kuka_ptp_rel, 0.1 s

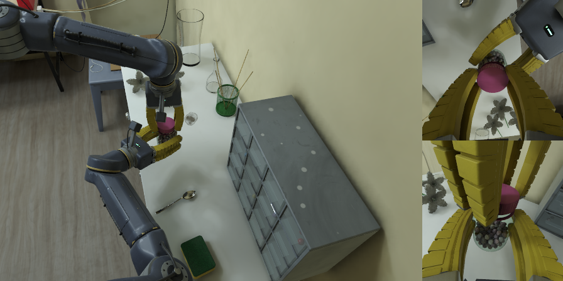R joints 49 19 -81 98 2 -94 -64, 710 -41 122, 98 -5 -22, -5 -100 0, 60. L joints 90 2 -102 59 125 -96 133, 698 -40 175, 0 0 -100, -74 68 0, 45. Camera 292 -489 851, 52 36 -78, 63 -78 6

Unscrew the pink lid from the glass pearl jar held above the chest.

R: GRIP(50.3)
L: PTP_REL {A1 0.38, A2 0.02, A3 -0.58, A4 0.19, A5 0.51, A6 0.39, A7 3.53}
L: GRIP(35.6)
